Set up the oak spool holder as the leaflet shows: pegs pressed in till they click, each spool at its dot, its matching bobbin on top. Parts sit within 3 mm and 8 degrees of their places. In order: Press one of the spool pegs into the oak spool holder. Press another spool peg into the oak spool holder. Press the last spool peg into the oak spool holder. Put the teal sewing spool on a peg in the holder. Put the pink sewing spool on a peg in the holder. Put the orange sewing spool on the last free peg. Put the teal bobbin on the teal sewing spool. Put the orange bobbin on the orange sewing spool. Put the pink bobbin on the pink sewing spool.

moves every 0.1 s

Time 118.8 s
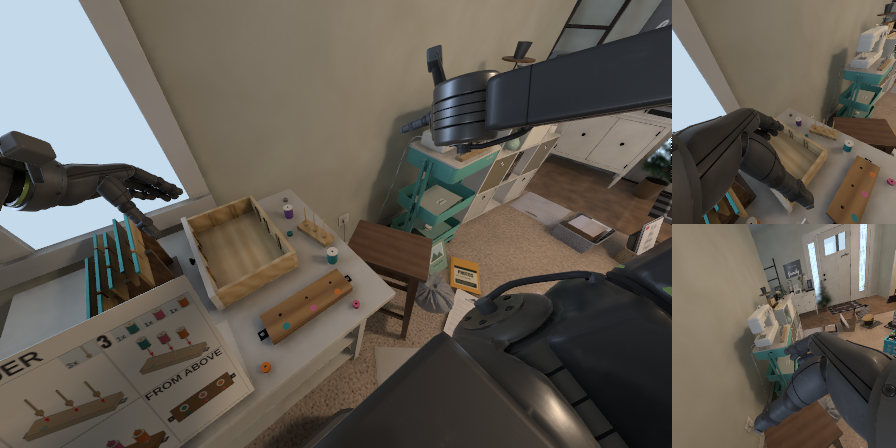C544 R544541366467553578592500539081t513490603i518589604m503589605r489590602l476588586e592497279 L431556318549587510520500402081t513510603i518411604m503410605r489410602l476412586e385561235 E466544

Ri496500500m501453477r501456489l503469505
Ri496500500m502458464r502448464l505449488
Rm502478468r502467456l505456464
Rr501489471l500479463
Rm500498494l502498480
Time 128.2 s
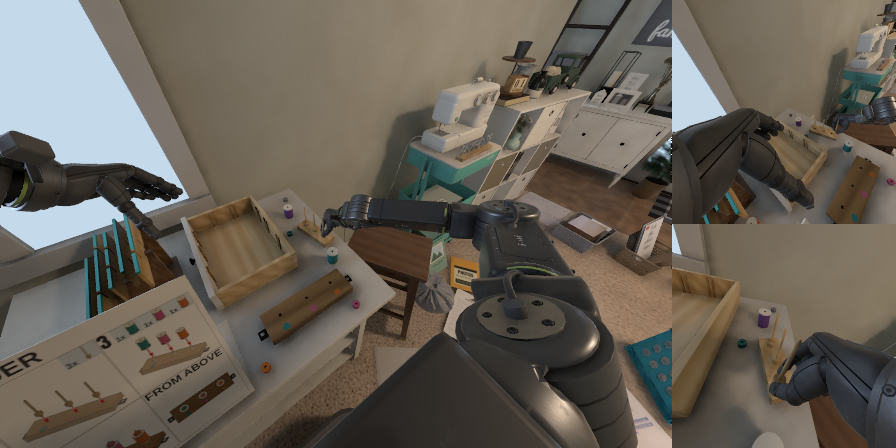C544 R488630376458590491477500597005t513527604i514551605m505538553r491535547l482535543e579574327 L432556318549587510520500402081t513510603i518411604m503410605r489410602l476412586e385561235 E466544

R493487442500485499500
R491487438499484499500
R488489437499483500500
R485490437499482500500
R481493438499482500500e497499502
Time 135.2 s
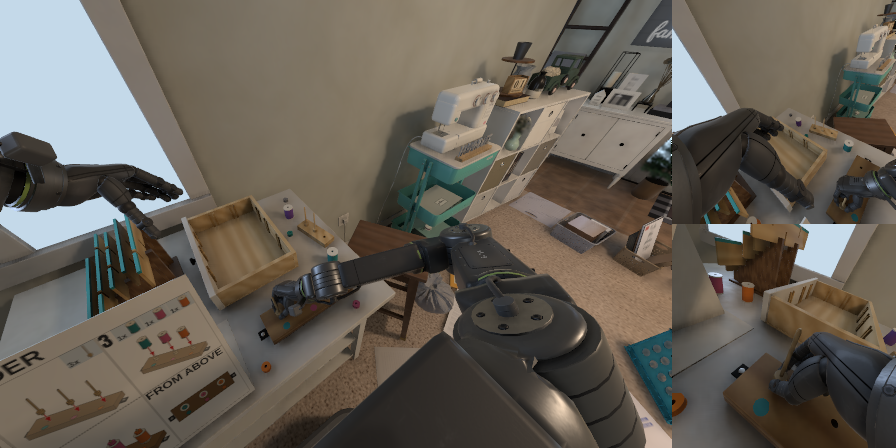C544 R463641316472591468425499566003t515529604i513551605m506538552r492536547l482535543e567589326 L431557318549587510520500402081t513510603i518411604m503410605r489410602l476412586e385561235 E466544

R501497500t500499500i500499500
R501496499i499501500
Rt501499500
R501497499t501499499i499501499
Rt500498500i499502499
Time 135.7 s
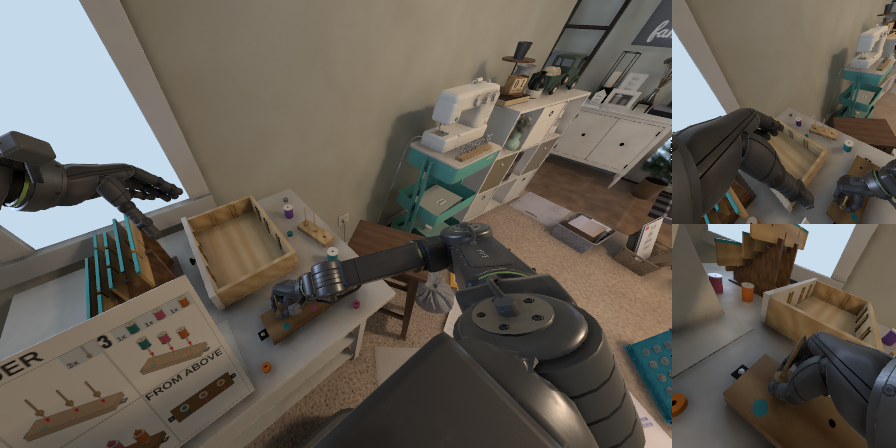C544 R463640315472591468425500566007t516526604i514554605m506538552r492536547l482535543e567588326 L432556318549587510520500402081t513510603i518411604m503410605r489410602l476412586e385561235 E466544

Rt499494500i499505499m500499504r500499503l500499503
Rt498495501i499505500m500498506
Ri500502501m500498506r500499505l501498505
Rm500500505l500500503
Rt499499500m500501504l500500502
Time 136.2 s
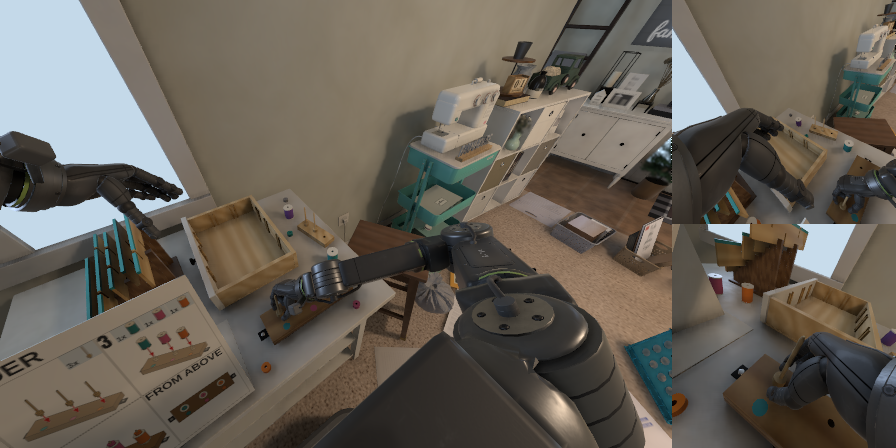C544 R463639315472591468425500566014t514520604i513559606m506536559r492535552l482533548e567588326 L432556318549587510520500402081t513510603i518411604m503410605r489410602l476412586e385561235 E466544

Rm500500502r500500502l500500501
R500500499m500500502l500500501
Rt499500500r500500502
Rl501500501
Rr500499502l501499501
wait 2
R501499500t500497500i499503500
R501498501t500503500i499496500
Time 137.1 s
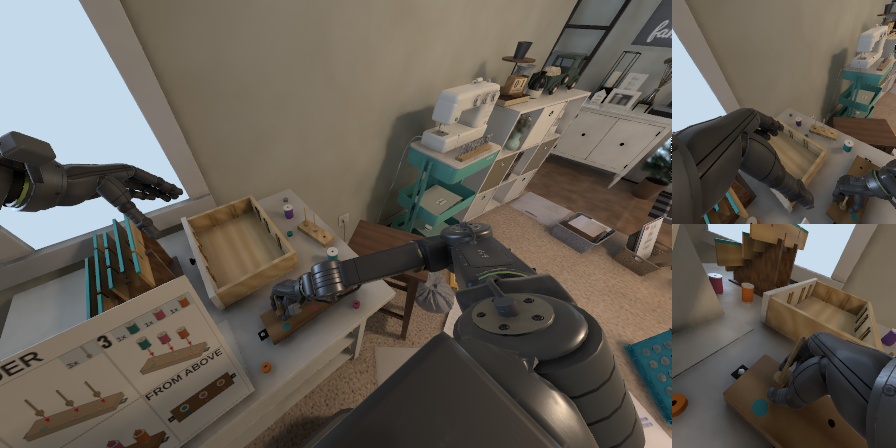C544 R463640316472591468425500566015t513519604i513559606m506536563r492533556l482533550e567588326 L432556318549587510520500402081t513510603i518411604m503410605r489410602l476412586e385561235 E466544

Rt500505500i500494500
R501498500i500493500
R501499499t500504500i501493500
Rt500504500
Rt500504500i500499499
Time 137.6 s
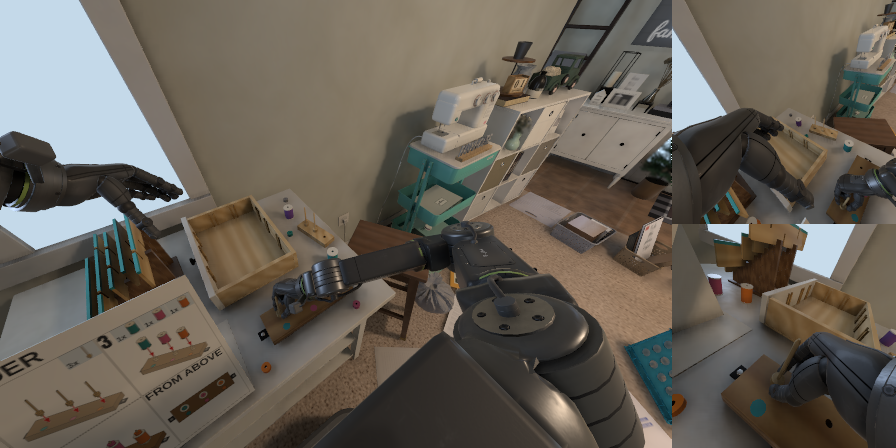C544 R464639316472591468425500566007t513525605i513552606m506536563r492533556l482533550e568588326 L432556318549587510520500402081t513510603i518411604m503410605r489410602l476412586e385561235 E466544

Rt501507498i502489496m500500499r500500499
Rt502521492i504475489m500500498r500500498l500500498
Rt504533483i507464479m500500497r500500497
Rt505535480i507463476m500500497l501500498
Rt506535480m500500497r500500498l501500498
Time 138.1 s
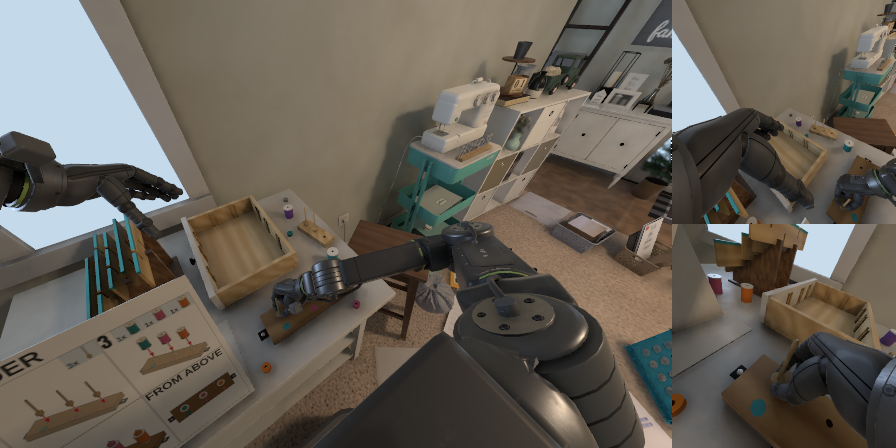C544 R464639316472591468425500566004t512527604i514550605m506536560r492533553l482533548e568588326 L432556318549587510520500402081t513510603i518411604m503410605r489410602l476412586e385561235 E466544

Rm500500497r500500498
R500499498r500500498l500500498
Rt506534481m500500497r500500498l500500498
R500500498
R500501498m500500497r500500498l500501498
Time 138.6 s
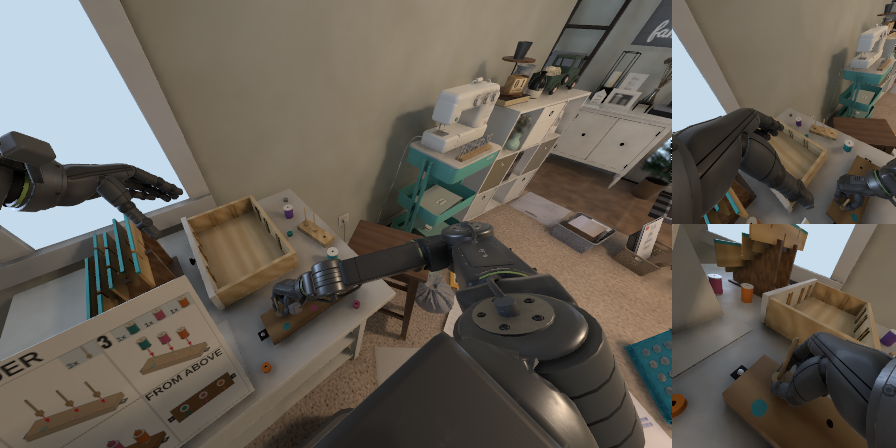C544 R464639316472591468425500566004t512527604i514551605m506536556r492533550l482533545e568588326 L432556318549587510520500402081t513510603i518411604m503410605r489410602l476412586e385561235 E466544

R500503499
R500505499
R500508499i508463477m500501499r500501499l500501499
R500510499
R501511499
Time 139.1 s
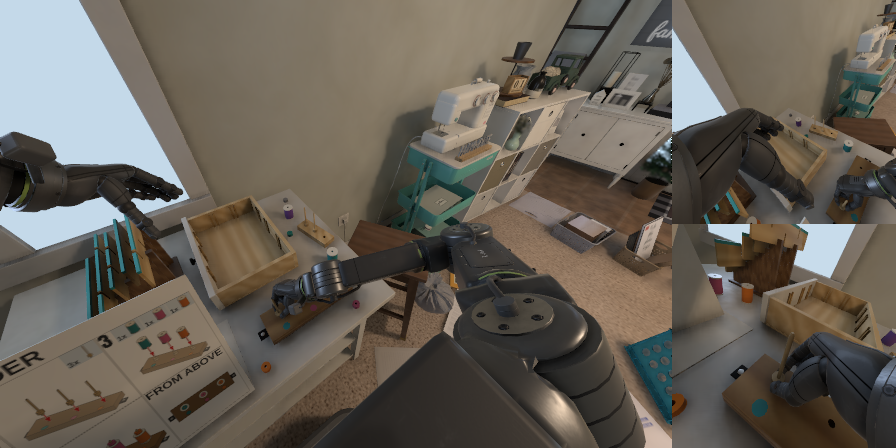C544 R463640316472591468425499566004t513528604i513551606m506537553r492534548l482534543e567588326 L431556318549587510520500402081t513510603i518411604m503410605r489410602l476412586e385561235 E466544

hold
R501508498r499501499l500501500
hold
R501507499
R501504499
R500500498t503527488i506470485r500501500
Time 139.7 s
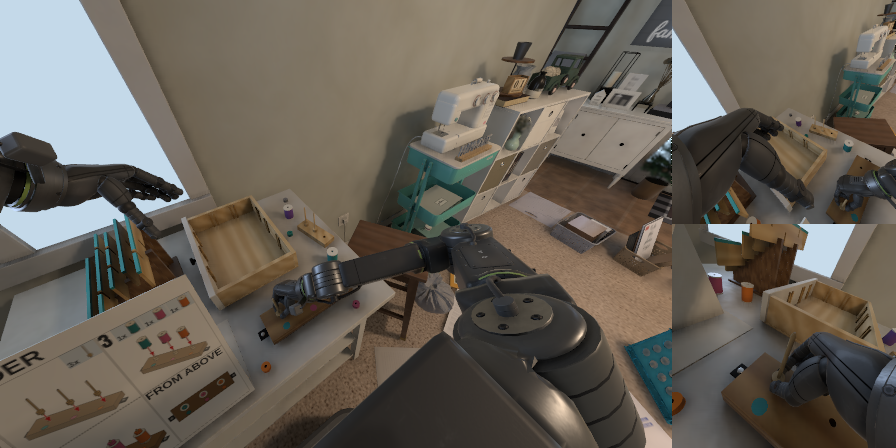C544 R463641316471591469425499566004t514528604i513551606m506537553r491535547l482535543e567589326 L431557318549587510520500402081t513510603i518411604m503410605r489410602l476412586e385561235 E466544

R500499498t501510497i502489496
R500498498t500499500i500501500r500499500
R500497498t500499500i500501500r500499500
Rt500499500i499501500
Rt501498500i500501500
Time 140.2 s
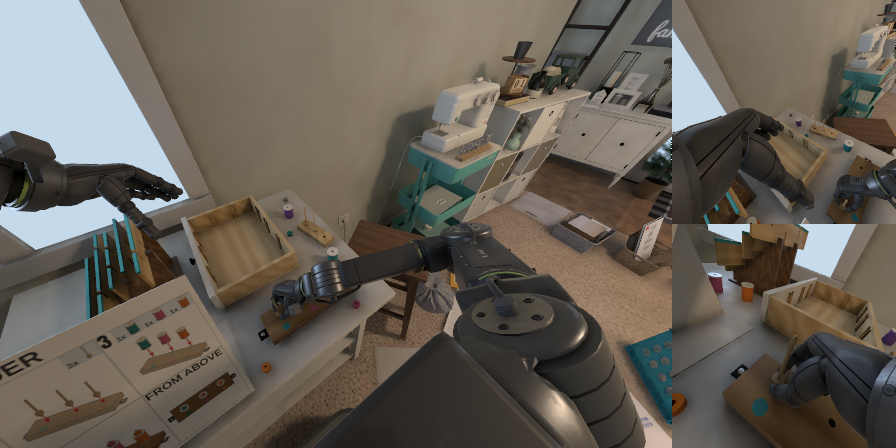C544 R463640315472591468425500566008t513525604i512554606m506537553r491535547l482535543e567588326 L432556318549587510520500402081t513510603i518411604m503410605r489410602l476412586e385561235 E466544

Rt500495499i500504499m500500501r500500501l500499501
Rt499495500i500506499m500498503
Ri500504500m500499506r500499505l500499502
Rm500499506r500499504l501498505
R501498500m499500505
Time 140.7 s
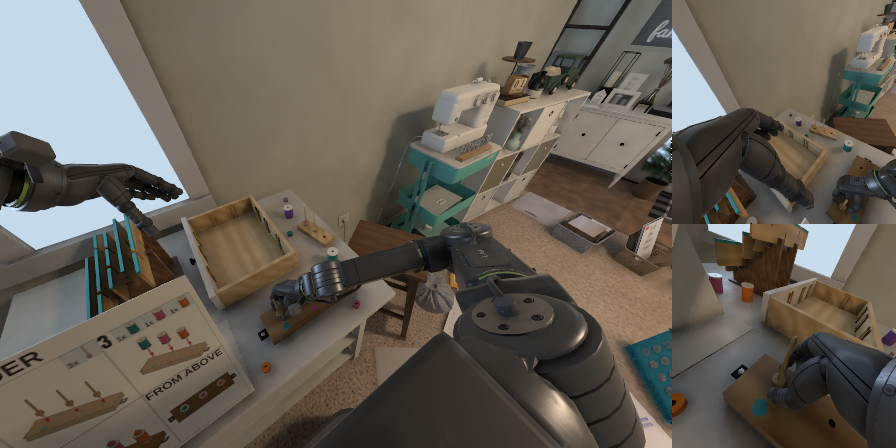C544 R463640315472591468425500566015t513520604i513559606m506536558r492534552l482534546e567588326 L432556318549587510520500402081t513510603i518411604m503410605r489410602l476412586e385561235 E466544

R504490503i500499500m499501504r500500502l500500503
R507481507m500500502l500500502
R513473514m500501501r500500502
R518469521500502500500
R525474531500507500500r500500502
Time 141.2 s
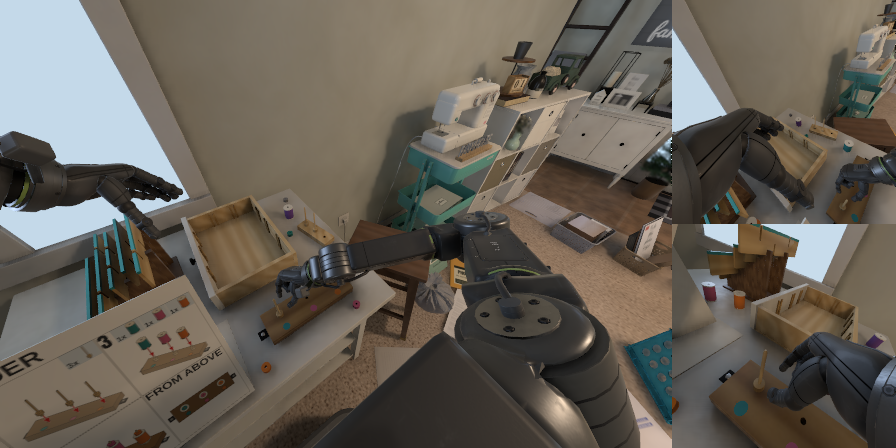C544 R468630322471591469426500567015t513520604i513559606m505537562r492533554l482533550e572582327 L432556318549587510520500402081t513510603i518411604m503410605r489410602l476412586e385561235 E466544

R531482539500512500500
R535488545500515500500
R535491548500515501500
R532492550500515501500
R528493552500515501500
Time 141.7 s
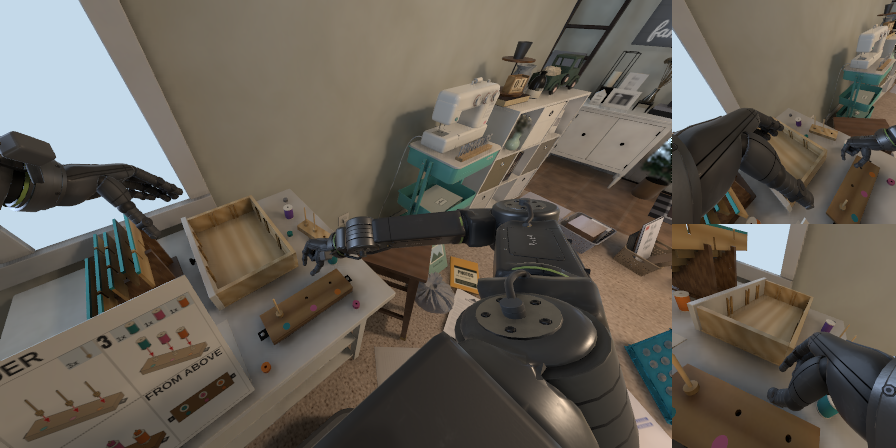C544 R482625343464590475442499581015t513520604i513559606m505537562r492533556l482533550e584571324 L431556318549587510520500402081t513510603i518411604m503410605r489410602l476412586e385561235 E466544

R523492555500516500500
R519492557500516500500
R515492558500516500500e495496505
R512492559500516500500e490498508
R509492559501516500500e486501510
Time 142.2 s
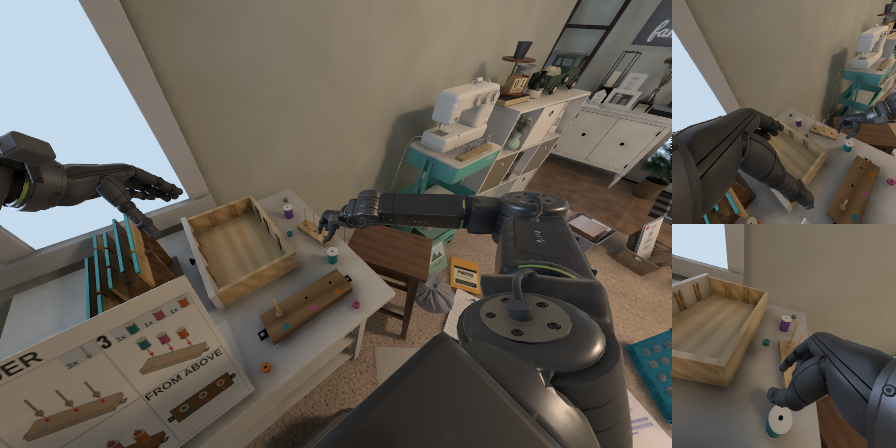C544 R489622369459590484463500593015t513520604i513559606m505537562r492533556l482533550e585568325 L431556318549587510520500402081t513510603i518411604m503410605r489410602l476412586e385561235 E466544

R507492558501516500500
R504493554501515500500
R503493548500513500500
R501495536501510500500
R500496524501507500500
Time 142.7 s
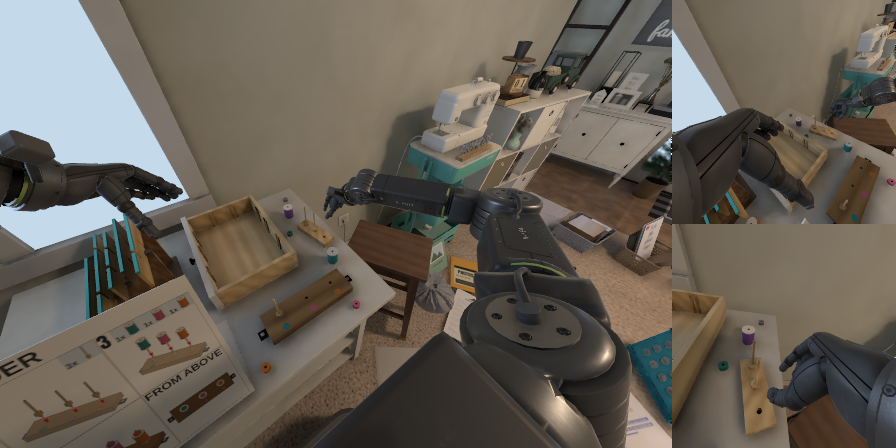C544 R491619391456590492482500598015t513520604i513559606m505537562r492533556l482533550e577569329 L432556318549587510520500402081t513510603i518411604m503410605r489410602l476412586e385561235 E466544

R499498513
R500498507
R499499503501501500500
hold
R499499499
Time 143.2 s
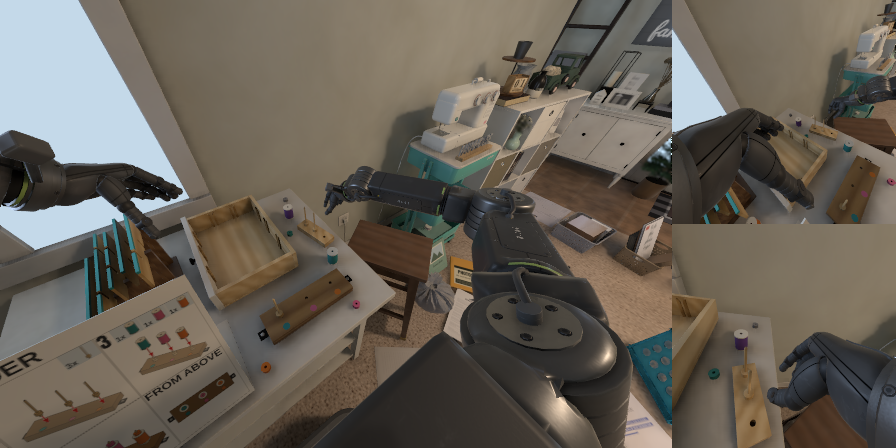C544 R491619394456590493484500599015t513520604i513559606m505537562r492533556l482533550e575570330 L432556318549587510520500402081t513510603i518411604m503410605r489410602l476412586e385561235 E466544

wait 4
R500499498
hold
hold
R496507497
R491517497
R486528496499501499500
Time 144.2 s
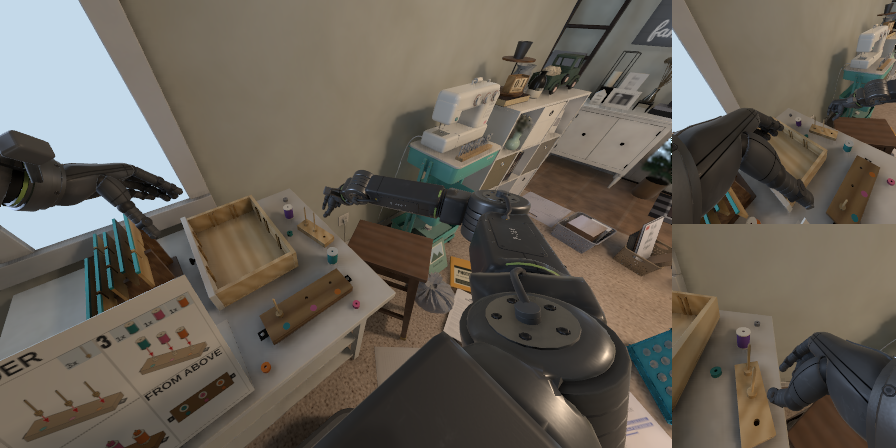C544 R489623394456590494484499599015t513520604i513559606m505537562r492533556l482533550e574571330 L432556318549587510520500402081t513510603i518411604m503410605r489410602l476412586e385561235 E466544

R484534496
R483536495
R483534495
R486529496
R489522497
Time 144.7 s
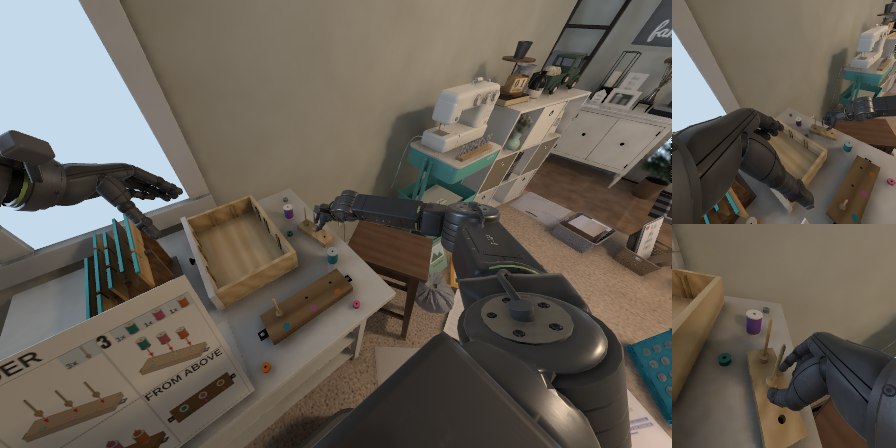C544 R482638392457590493485501599015t513520604i513559606m505537562r492533556l482533550e566579331 L432556318549587510520500402081t513510603i518411604m503410605r489410602l476412586e385561235 E466544

R494513498
R497505498
hold
Rt500502501i500496500
R500499499t500504501i500494500
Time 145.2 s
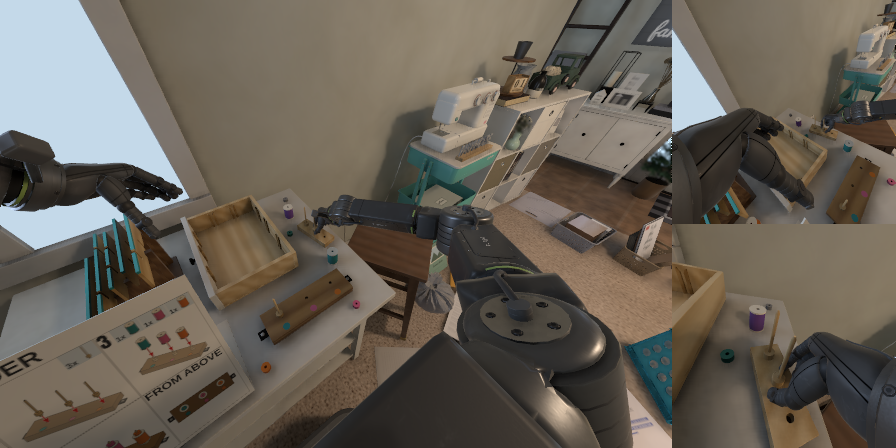C544 R481640392457590493485501599014t513521605i513557606m505537562r492533556l482533550e564581331 L432556318549587510520500402081t513510603i518411604m503410605r489410602l476412586e385561235 E466544

Rt500504500i500494500
Rt500506500i500493500
Rt500506500i500498500
hold
Rt500505498i501491497r500500499
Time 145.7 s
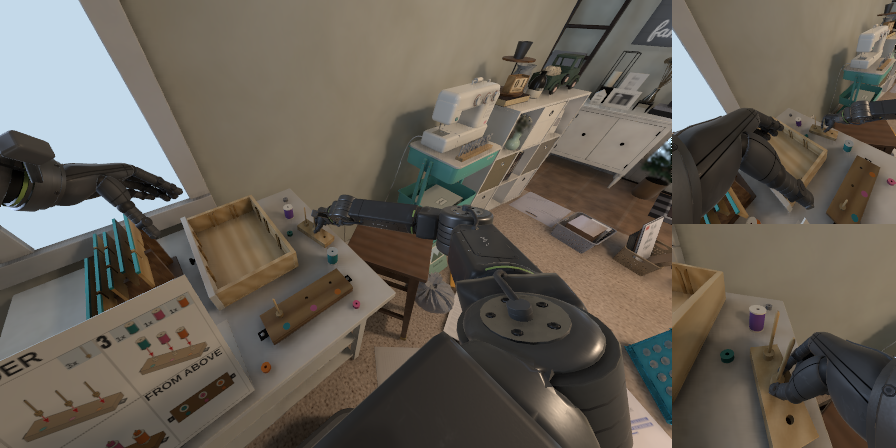C544 R481640392457590493485501599006t513526605i513553606m505537562r492533556l482533550e564581331 L432556318549587510520500402081t513510603i518411604m503410605r489410602l476412586e385561235 E466544

Rt501509496i503485495m500500498r500500498l500500498
R500498499t501514495i503481493m500500497r500500497l501500498
R500489499i503484494
R500480499t502516495m500500497r500500498l501500498
R500475499r500500498
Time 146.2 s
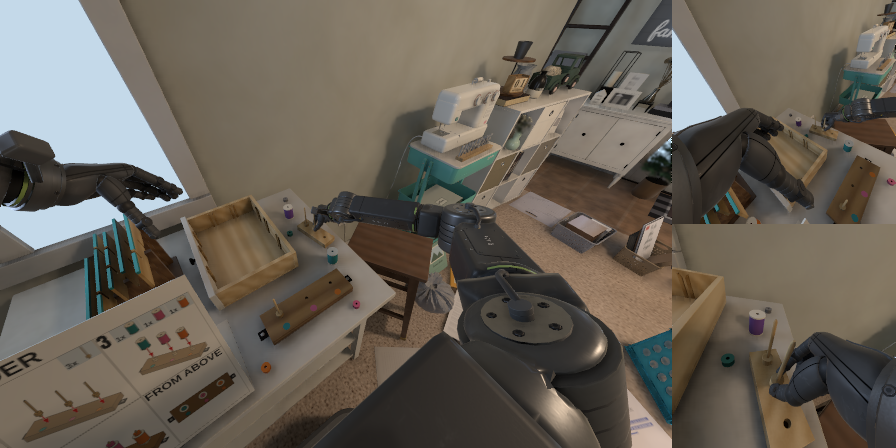C544 R481636392457590493485500599006t513525604i515550606m505537558r492533552l483533547e565580331 L432556318549587510520500402081t513510603i518411604m503410605r489410602l476412586e385561235 E466544

R500477499m500500497r500500498l500500498
R500485499
R500492499m500500498r500500498l500500498
Rm500500498r500500498
hold
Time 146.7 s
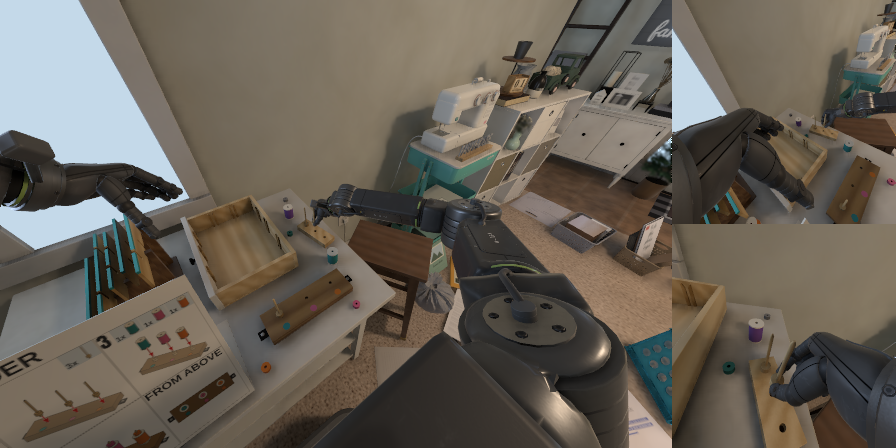C544 R481631392457590493485500599006t513526604i515550606m505537555r492533549l482533544e566577332 L432556318549587510520500402081t513510603i518411604m503410605r489410602l476412586e385561235 E466544

Rt503515495m500500498r500501498l500501499
R500498497500499500500
R500496488500497500500
R500493477500495500500
R500489462500492500500
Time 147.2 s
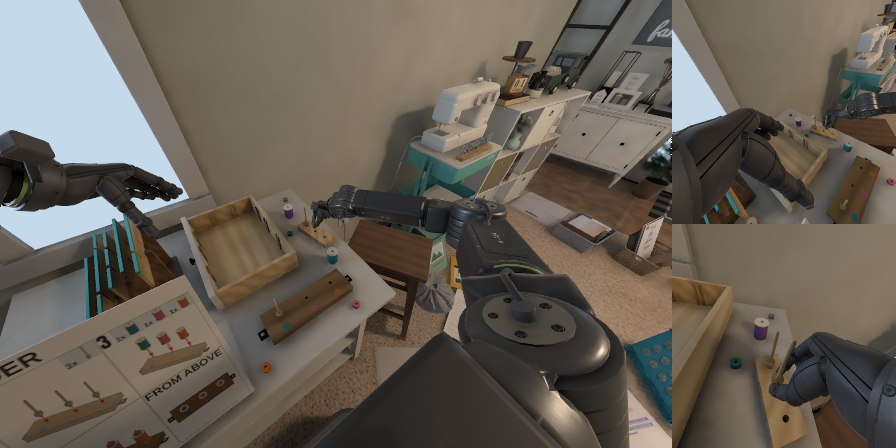C544 R481630389457590492483500598006t513526604i515550606m505537553r492534548l482534544e568577331 L432556318549587510520500402081t513510603i518411604m503410605r489410602l476412586e385561235 E466544

R498486450499488500500
R498485442499486499500
R498486439499485499500
R498488438499485499500
R498491437499485499500
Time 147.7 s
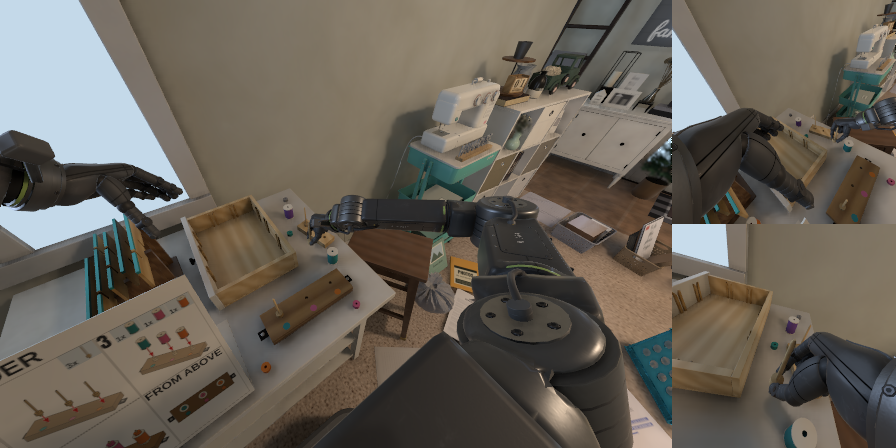C544 R480624362461590483462501593005t513526604i515550606m505537553r492534548l482534544e578573328 L432556318549587510520500402081t513510603i518411604m503410605r489410602l476412586e385561235 E466544

R498496436498485499500
R498500436498484499500
R498505438498484499500
R498509441498484499500e503501497
R498515451499487499500e501505498
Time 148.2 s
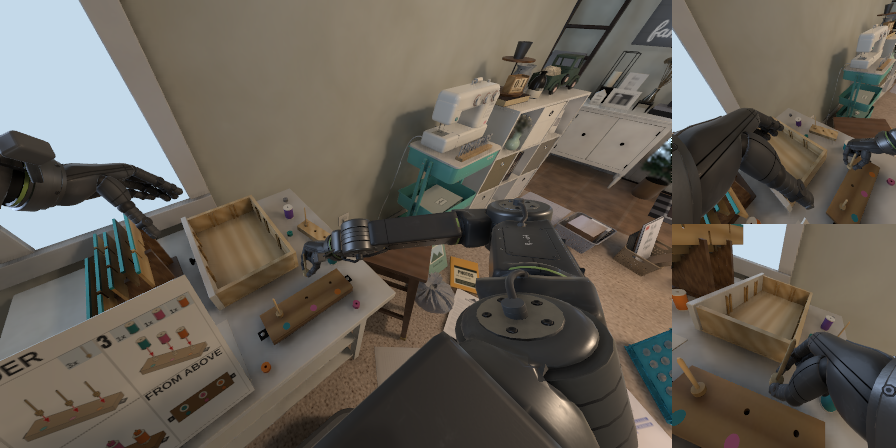C544 R480626336467591473442503582005t513526604i515550606m505537553r492534548l482534544e582572325 L432556318549587510520500402081t513510603i518411604m503410605r489410602l476412586e385561235 E466544

R498519463499491500500t504515495m500501499r500501499l500501499e498508499
R499520477
R500517488499498500500
R500512494
R500508497t501515495r499501500
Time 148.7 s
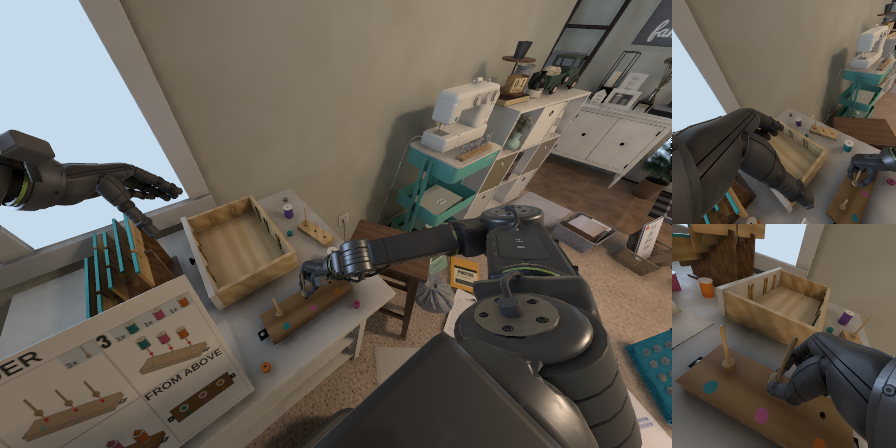C544 R479633328469590471437504578006t516526604i515550606m505538552r492535547l482535543e582575324 L431556318549587510520500402081t513510603i518411604m503410605r489410602l476412586e385561235 E466544

hold
hold
hold
R500500500501500500500t500517495i501483494r500501500
R500501500504500500500t500518494i501482493
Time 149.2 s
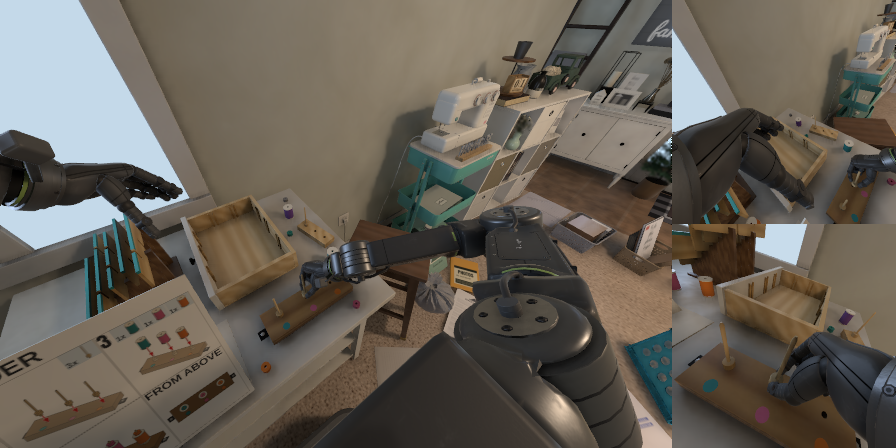C544 R479634328469591471437503578006t515526604i513550606m505538552r491536547l482535543e581576324 L432556318549587510520500402081t513510603i518411604m503410605r489410602l476412586e385561235 E466544

R500503500507501500500
R501505499
R500506499
R500507499501500500500
R500506499
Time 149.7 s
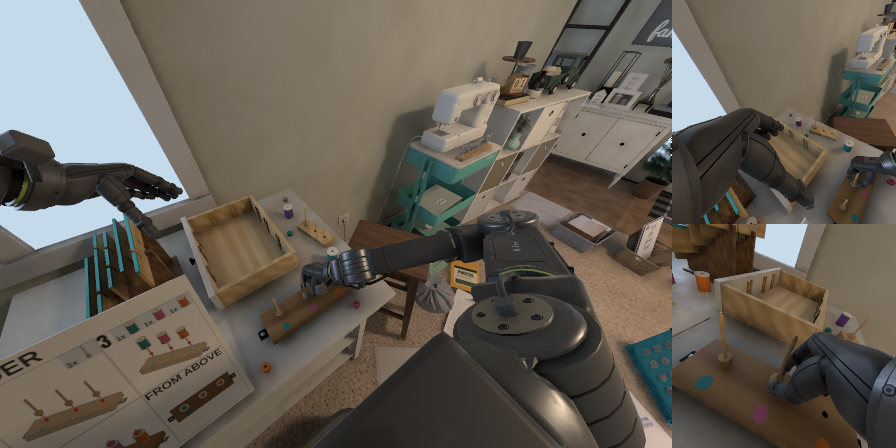C544 R479637328469592477438499578006t515526604i513551606m505538552r491536547l482535543e581578324 L431556318549587510520500402081t513510603i518411604m503410605r489410602l476412586e385561235 E466544

R500506499
R500506499
R501506499
R501504499
Rt499517494
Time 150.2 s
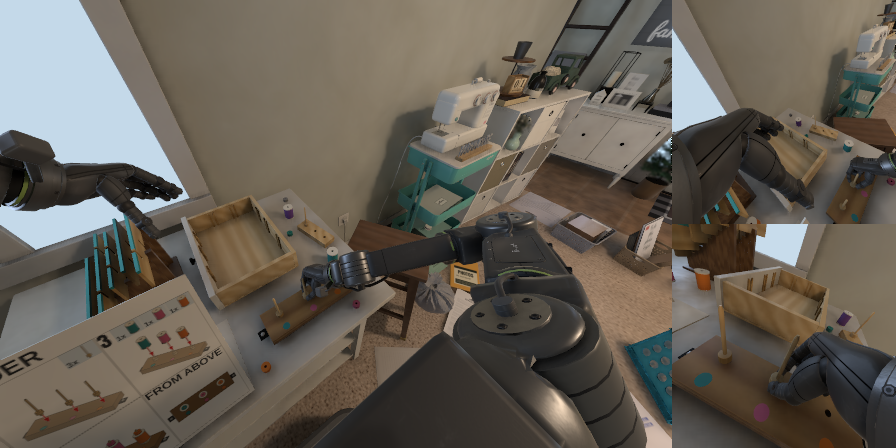C544 R479638328469592477438499578005t516526604i513551606m505538552r491536547l482535543e581579324 L431556318549587510520500402081t513510603i518411604m503410605r489410602l476412586e385561235 E466544

hold
hold
R500501499t499521492i504477490m500500501
Rt501532484i507467481
R500502500t502535481i508464477
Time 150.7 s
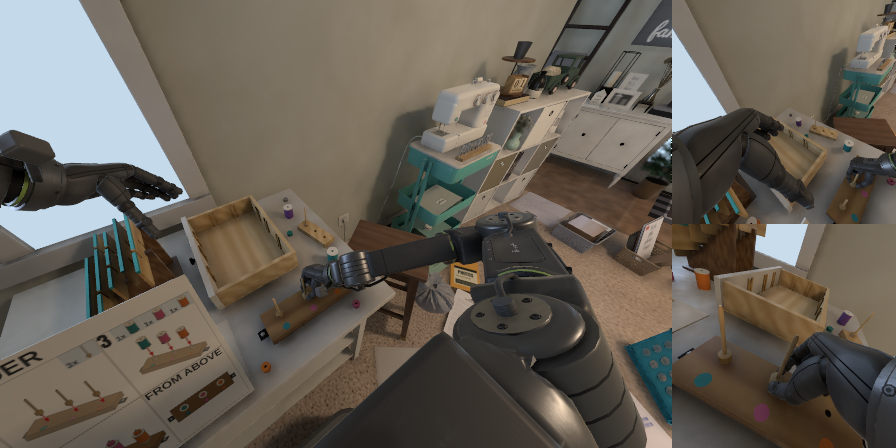C544 R479638328469592477438499578005t515527604i514550606m505538553r491536547l482535543e581579324 L431556318549587510520500402081t513510603i518411604m503410605r489410602l476412586e385561235 E466544

R501504500t502536480i507463476
R501507500i508463476
R501509499
R500511499
R500511499
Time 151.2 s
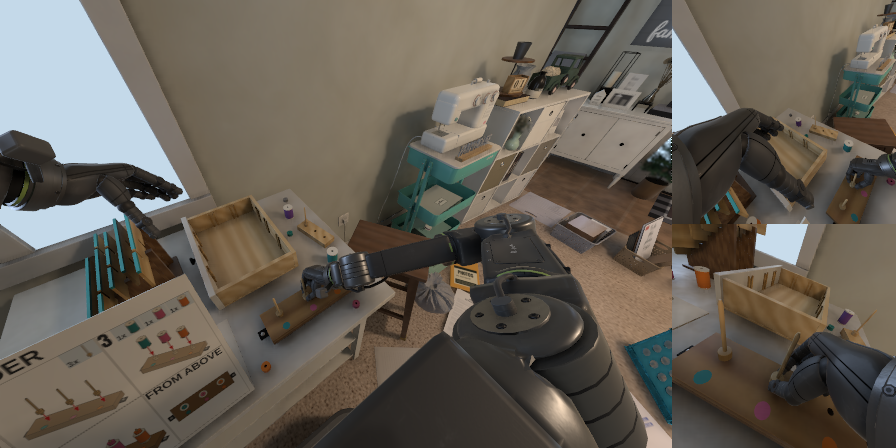C544 R479640329469592477438498578004t516528604i513550606m505538553r491536547l482535543e580580324 L431556318549587510520500402081t513510603i518411604m503410605r489410602l476412586e385561235 E466544

R500508500
hold
R500503500
R500500500t501528487i506470484
R500498500t500510497i502489496
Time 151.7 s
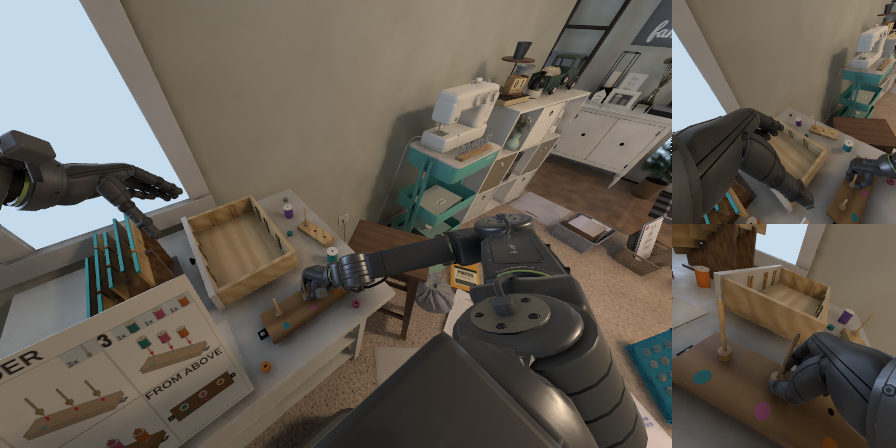C544 R479640329469592477438499578005t516527604i513550606m505538553r491536547l482535543e580580324 L431556318549587510520500402081t513510603i518411604m503410605r489410602l476412586e385561235 E466544

R500497500t500499500i500501500
Ri500502500
R501497499t500500499
Rt500500499i499502500
Rt500496500i500506500m500500501r500499501l500500501
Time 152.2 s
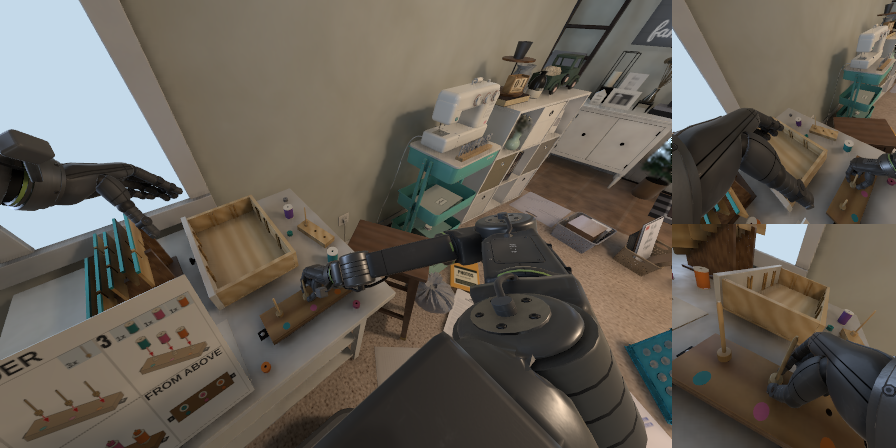C544 R480639328469592477438499578009t516524604i513554606m505538553r491536547l482535543e581579323 L431556318549587510520500402081t513510603i518411604m503410605r489410602l476412586e385561235 E466544

Rt498494500m500500502r500500503
Rt498496501m500499503r500499504l500499503
Rt498499500m500498507l501498505
R500498499r500498504
R503490502t499501500m500500502r500499504l500500503
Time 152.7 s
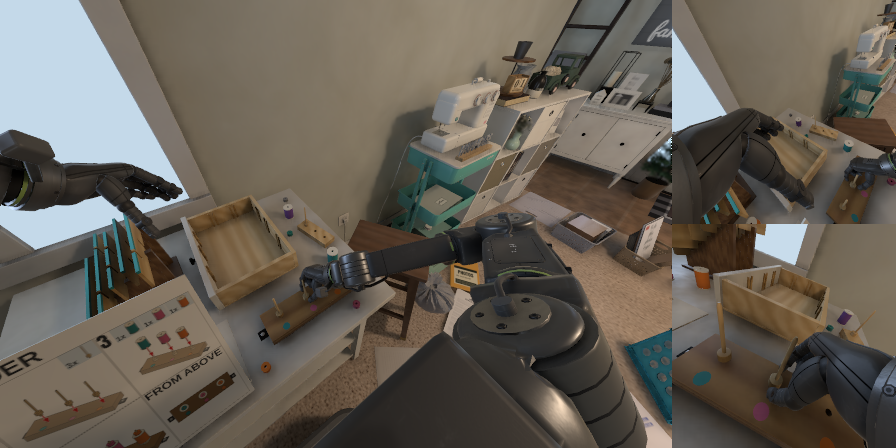C544 R480639328469592477438499578015t513520604i513559606m505536560r491534553l482533548e581579323 L432556318549587510520500402081t513510603i518411604m503410605r489410602l476412586e385561235 E466544

R507480506m500500502r500499503l500500501
R510471514l500500501
R511467523500501500500m500500502r500500501
R508473535500506501500l500500501
R505481545500511501500
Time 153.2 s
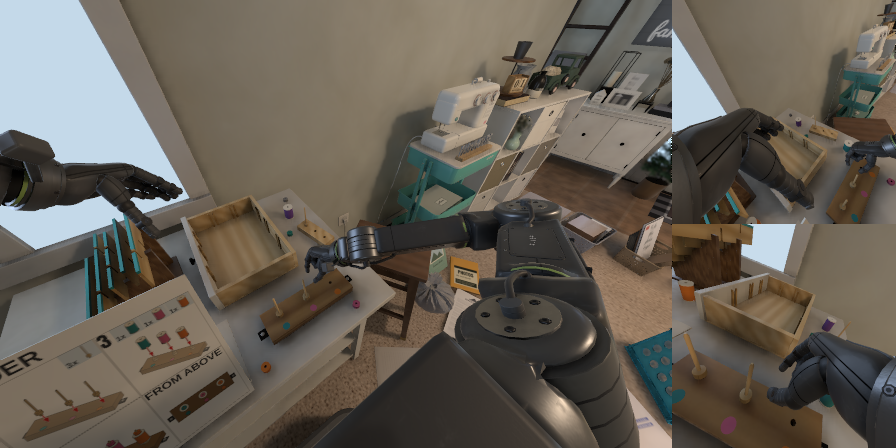C544 R483628336468592478440499580015t513520604i513559606m505536562r492534555l482533549e585571324 L431556318549587510520500402081t513510603i518411604m503410605r489410602l476412586e385561235 E466544

R502488553499513501500
R501490557499514502500
R500491559499513502500
R501491559500513502500l501500500
R500491559500513501500
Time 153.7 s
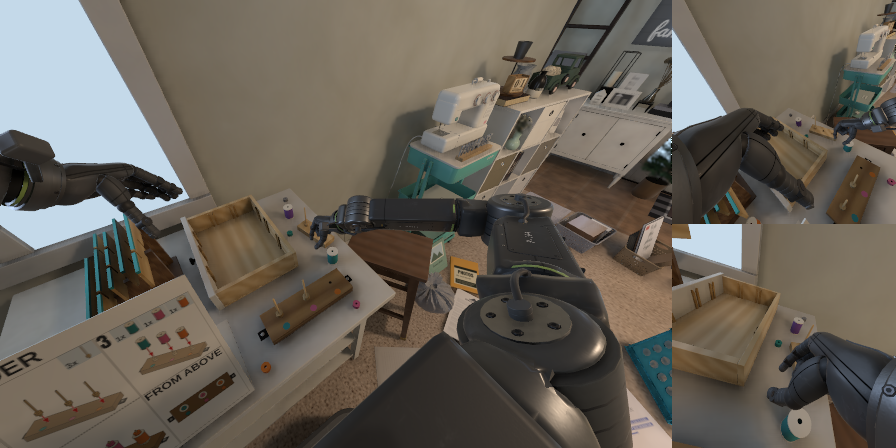C544 R483623364461591483458499591015t513520604i513559606m505536562r492534555l482533550e581570326 L432556318549587510520500402081t513510603i518411604m503410605r489410602l476412586e385561235 E466544

R501492559500514501500
R500492559500514501500e478501512
R500491559500514501500
R500492555500513501500
R501493549500512501500
